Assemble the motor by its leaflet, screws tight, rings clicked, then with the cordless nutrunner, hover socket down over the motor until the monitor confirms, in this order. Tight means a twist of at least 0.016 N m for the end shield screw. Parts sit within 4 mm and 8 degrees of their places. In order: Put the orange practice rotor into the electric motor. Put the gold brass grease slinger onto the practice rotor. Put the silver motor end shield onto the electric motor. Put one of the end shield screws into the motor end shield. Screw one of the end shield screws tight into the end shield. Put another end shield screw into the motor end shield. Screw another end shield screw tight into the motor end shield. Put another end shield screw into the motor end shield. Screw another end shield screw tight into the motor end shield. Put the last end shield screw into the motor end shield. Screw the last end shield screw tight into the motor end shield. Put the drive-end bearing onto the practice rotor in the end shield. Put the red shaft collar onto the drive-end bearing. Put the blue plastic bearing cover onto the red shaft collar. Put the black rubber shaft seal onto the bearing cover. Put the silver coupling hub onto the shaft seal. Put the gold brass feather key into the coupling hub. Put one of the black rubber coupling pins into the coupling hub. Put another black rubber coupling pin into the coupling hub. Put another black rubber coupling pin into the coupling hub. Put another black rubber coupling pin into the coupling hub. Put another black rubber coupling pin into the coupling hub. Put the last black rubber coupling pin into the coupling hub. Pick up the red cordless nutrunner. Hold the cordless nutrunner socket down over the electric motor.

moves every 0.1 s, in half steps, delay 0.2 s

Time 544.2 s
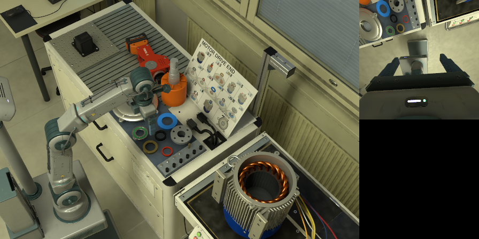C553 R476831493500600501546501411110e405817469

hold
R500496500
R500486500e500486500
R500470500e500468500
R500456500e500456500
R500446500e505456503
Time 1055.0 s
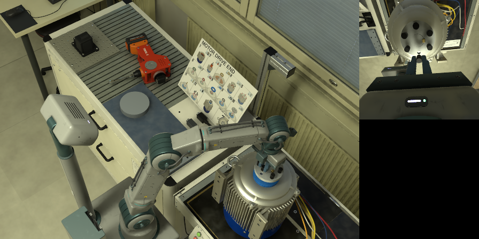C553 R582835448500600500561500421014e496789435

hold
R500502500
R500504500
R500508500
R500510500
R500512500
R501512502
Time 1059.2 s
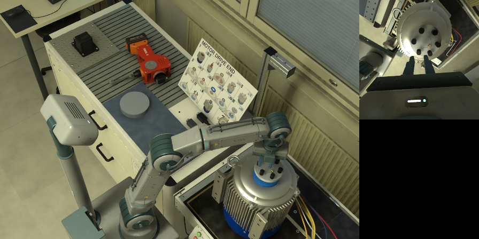C553 R582830448500600500598500482024e497790434

B497500508
B493500517
B489500527
R496498501 B485500535
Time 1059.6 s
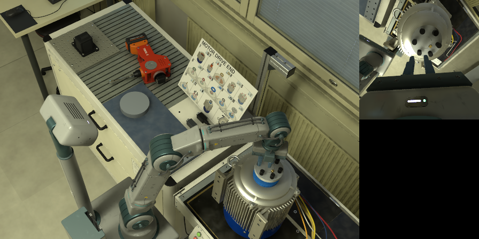C553 R581831449500600500599500483024e497790434

B482499543
B478499551
B475499558
R500500500 B472498564
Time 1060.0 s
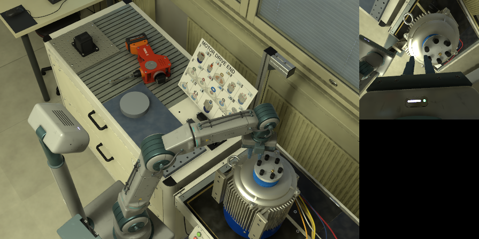C553 R572830458500600500600500494024e491790434

R500500500 B470498571
B468498575
B467498577
R499500498500498500500 B465497582
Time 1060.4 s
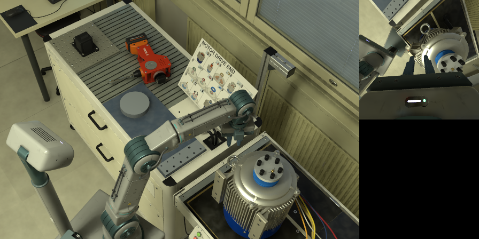C553 R553830471500600500599500513024e479790432

R500500500 B464497586
B463497586
B463497585
B464497585
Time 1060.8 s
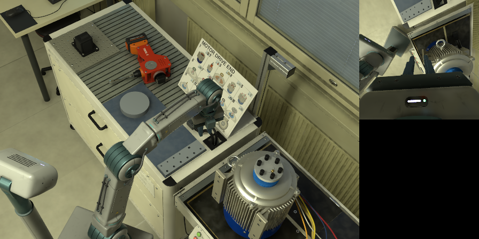C553 R527830482500600500593500537024e465790427

B465497584
B465497580
B467497576
B469497572
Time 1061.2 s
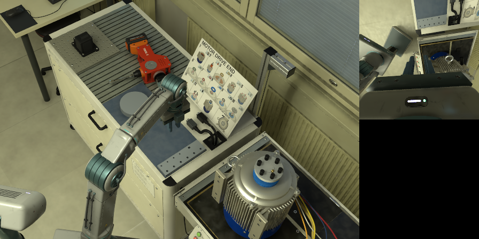C553 R499830486500600500581500559024e452790417

B471498567
B473498560
B477498553
R502500499 B480498547
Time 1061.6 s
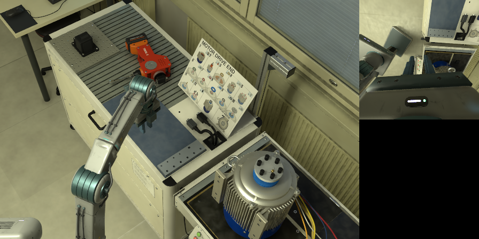C553 R475830484500600500567500574024e442790407

B483499538
B487499530
B491499523
R501500502500502500500 B495499515
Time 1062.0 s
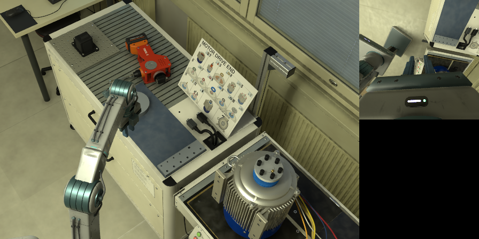C553 R460830480500600500557500582024e438790398

R502500501 B499499508
B508499510
B520500522
R497502505 B533500538
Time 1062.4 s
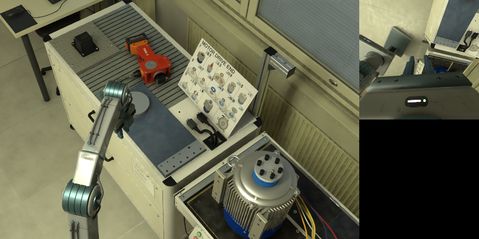C553 R457830479500600500555500584024e437790396

B544502553
R495502503 B553503562
B560504570
R496500501500498500500 B565505573
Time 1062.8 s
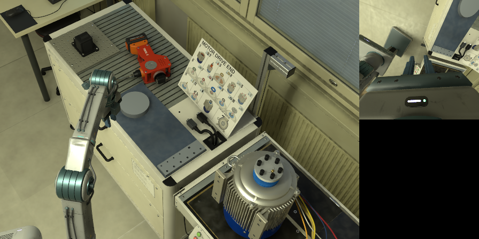C553 R441830494500600500547500588024e430790407

B568505575
B568505573
B564505569
R500500500 B559505563
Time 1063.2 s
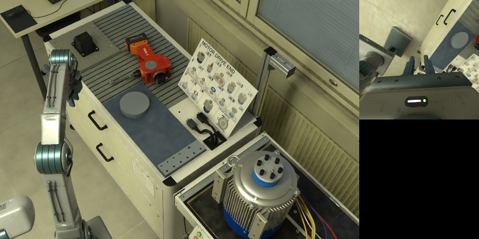C553 R403830517500600500528500596024e410790429

B551504554
B541503541
B529502528
R505498497 B517502515
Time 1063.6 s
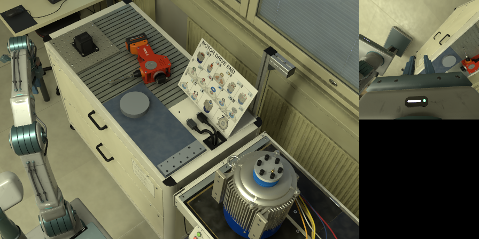C553 R366831531500600500510500599024e388790446

R508498498500502500500
hold
hold
hold
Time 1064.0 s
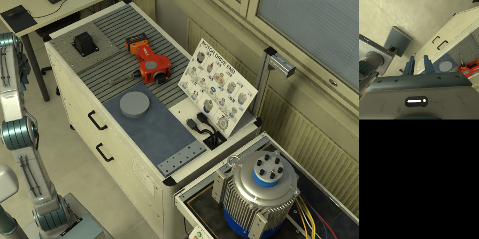C553 R357830534501600500507500600024e380790451

hold
B500500499
B502500495
B504500488
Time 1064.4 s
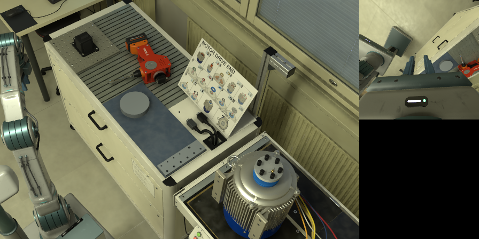C553 R358830534500600500507500600024e380790451

B507500480
R501500502 B508500472
R502500501 B511500466
B513499460
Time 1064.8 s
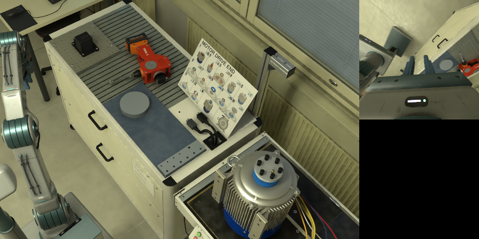C553 R361830537500600500511500599024e380790453

B515499454
B516499447
R502500499 B519499442
R502500499 B521499436
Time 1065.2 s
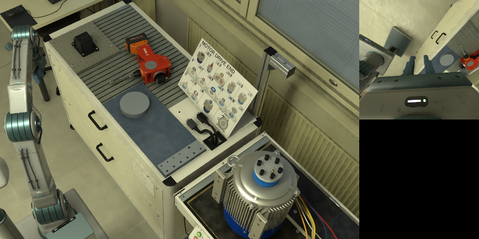C553 R372830545500600500522500598024e381790459

B522498431
B523498425
B525498422
B526498419
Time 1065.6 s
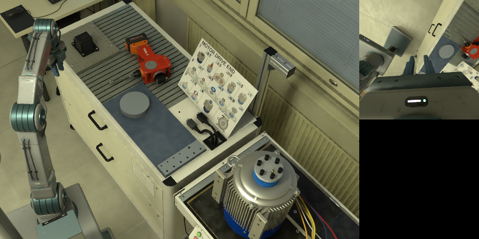C553 R390830554500600500539500592024e384790468

R501500502 B527497416
B528497412
B529497411
B530497411
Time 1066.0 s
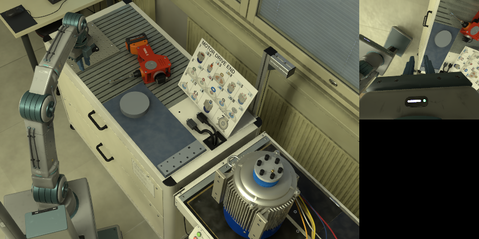C553 R416830561500600500559500581024e390790478

B530497410
B530497410
B529497410
B529497411
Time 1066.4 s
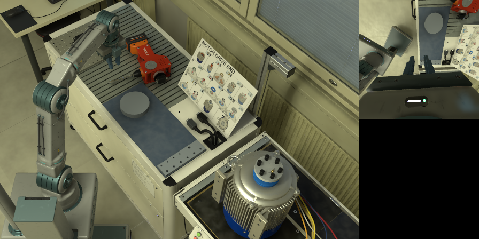C553 R445830563500600500578500563024e399790489

B529497412
B529497415
B529497417
B528497420
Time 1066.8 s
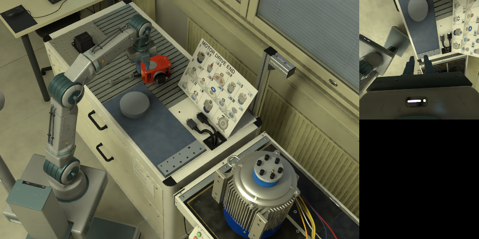C553 R475830556500600500591500541024e411790497

B526497422
B525497426
B524497431
B522498436
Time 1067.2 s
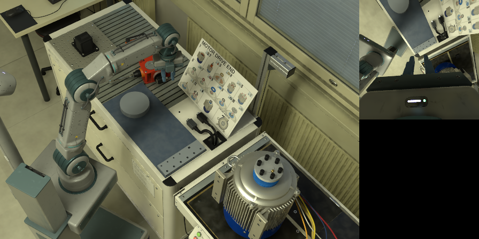C553 R499830544500600500598500518024e423790501

B520498440
B519498443
B517498447
R501500502 B515498454
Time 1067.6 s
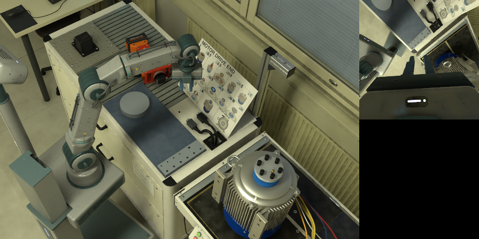C553 R516830530500600500600500500024e434790503

B513498461
B512498466
B509498472
B507499479
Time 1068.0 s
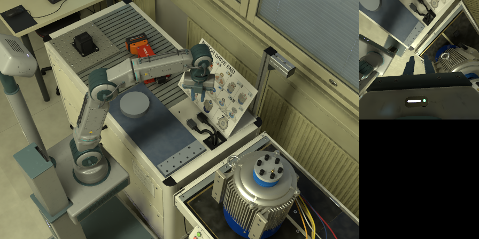C553 R526830519500600500599500487024e442790502

R498500501 B504499485
B502499491
R499500502
hold
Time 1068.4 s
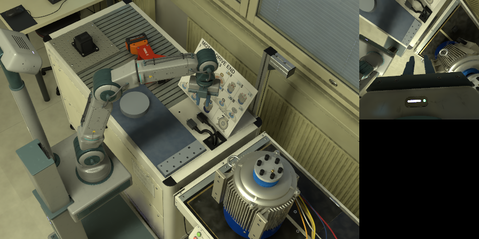C553 R530830515500600500598500482024e445790502

hold
hold
hold
R492512523502498499503 B500500500
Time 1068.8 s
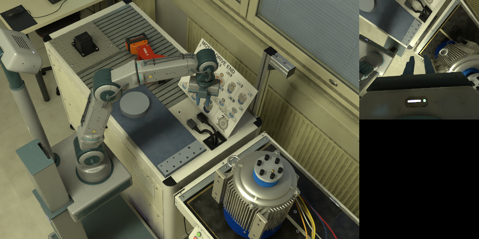C553 R530830515500600500598500481024e445790502

R482526548504494499508
R472536574506492498500
R467542587506490498506
R463548595508490500500
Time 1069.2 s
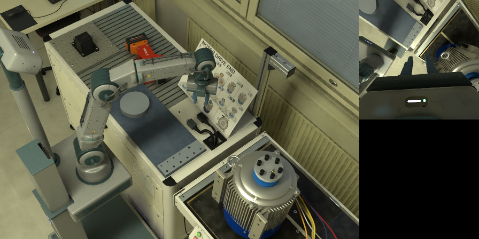C553 R528834521500600501599500484032e443789502

R461550597508490500506
R463550596508488500500
R463550596508488500506
R463550596508490500500
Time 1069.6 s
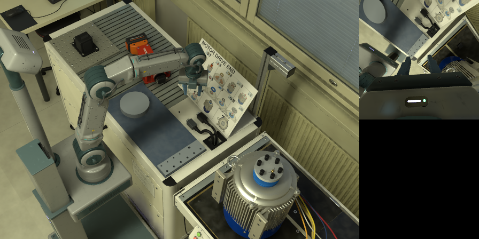C553 R520844540501600506600500491044e439788504

R461550597508490500505
R461548597508488500500
R463550596510488499506
R463550596510490499500
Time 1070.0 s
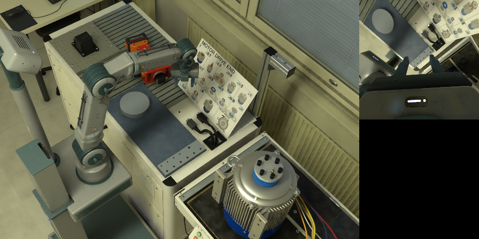C553 R512854561500599512600500499055e438788507

R461550595508490500506
R461550595508490500500
R461550597508488500506
R463550596509490502500
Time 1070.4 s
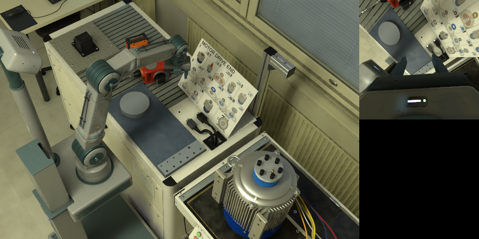C553 R504865580499598517600500507067e441790512

R461550597509490502505
R463550596508490500500
R461548597508488500506
R461550597509488502500
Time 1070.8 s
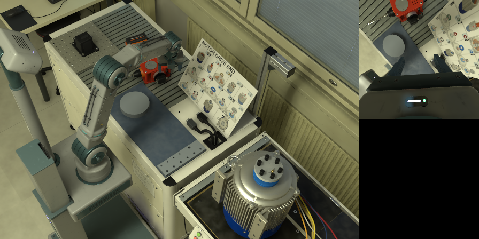C553 R496875601496597523599500514078e445793521

R461550597509490502506
R461550595509490502500
R461550595509488502505
R461550595509488502500
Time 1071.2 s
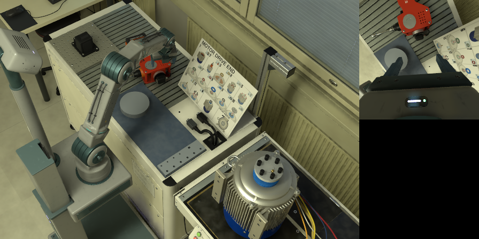C553 R488886621493596527598500522090e450799532

R463550596509490502506
R461548597509490502500
R461550595509490502506
R461550595509490502500
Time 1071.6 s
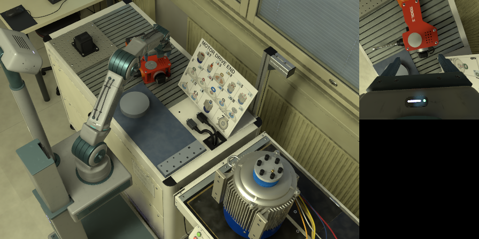C553 R480896641490594532595501530101e454809545

R464548590509490502500
R471538572507492502500
R480526549504494501500
R491512527
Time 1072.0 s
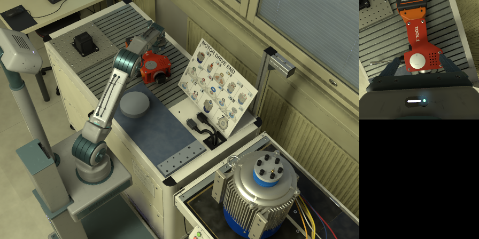C553 R472906660485592536593500537107e456822559

R497504511
R501500504502500501500
hold
hold
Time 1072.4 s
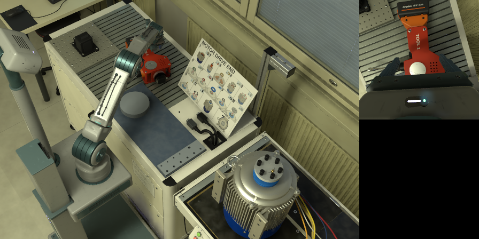C553 R470909665485592537592500539107e456828564

hold
hold
R495508512
R489518528
R480530542499500498500
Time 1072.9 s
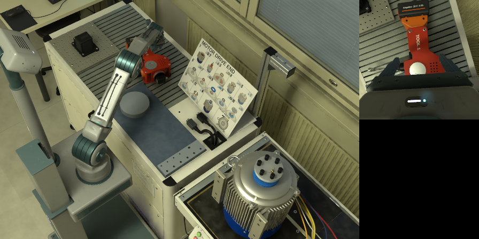C553 R470909666484591537592500539107e456828564

R476532550
R476536552
R480540549
R486550533
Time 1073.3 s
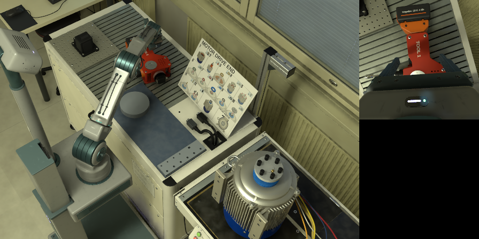C553 R467914673485592537592500539107e454836570

R493554514
R499556504
R500558500
R500560500
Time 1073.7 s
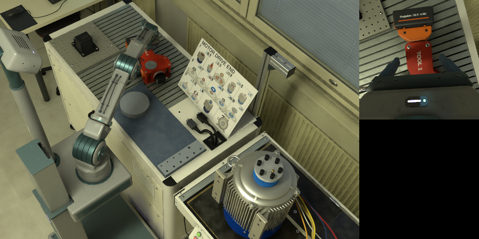C553 R464924680485592537592500539107e452847577

R500556500
R500542500
R500528500
R499514498
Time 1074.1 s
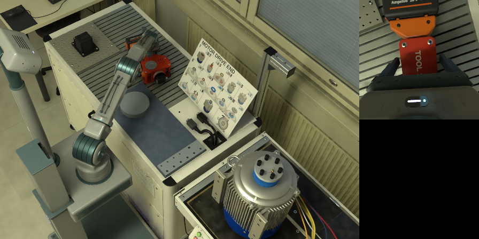C553 R464936681485592537592500539107e453853579

hold
hold
hold
R500500500500502500460
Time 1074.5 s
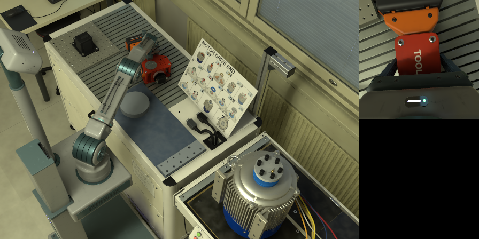C553 R464940680485591537592500539107e453855579

R500500500500500500460
R500500500500500500460
R500500500500500500490
R500500500500500500490
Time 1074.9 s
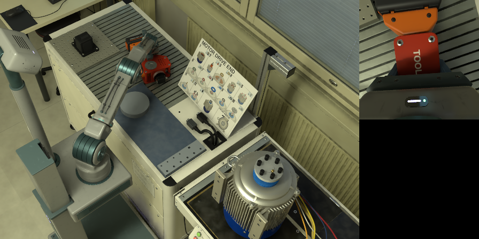C553 R464940681485591538592500538076e453855579

R500500500500500500490
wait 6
R498500501
hold
hold
R498482501
R498462501
R499434502
R501406502
R506384490
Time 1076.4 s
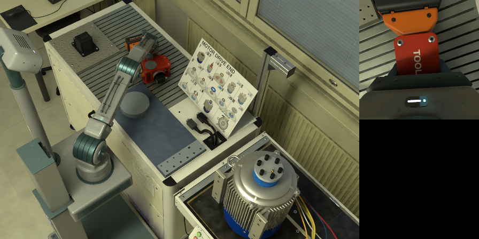C553 R463939681485592537592500538076e453854579

R510388485501502498500
R517394477501502496500
R520404468501504496500
R530404455502506493500
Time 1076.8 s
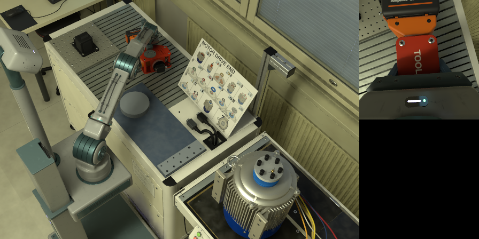C553 R465920680487592538593498537076e452844576

R537402443502506491500
R540404434499506490500e489420451
R544406433499508488500
R544408433501508487500
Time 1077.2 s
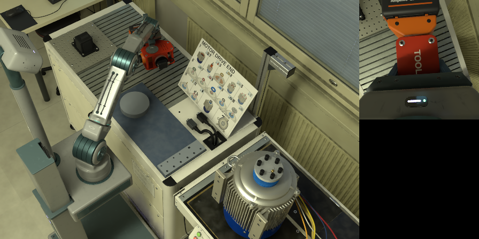C553 R471904671493592539594492534076e451829567

R541410435501506487500
R533424446500504492500
R523446463500504494500
R509466481
